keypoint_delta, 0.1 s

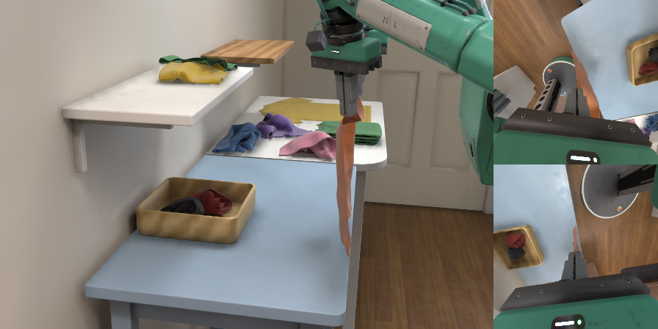R 232 225 1222, -1 100 -8, 98 -1 -21, 2. L 177 216 990, 14 98 14, -69 0 72, 2. Base. Camera 1328, 0 31 95, 100 -1 0

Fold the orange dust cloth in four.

R498500495497500511506500509 L502510498501500498496500506 B500500500
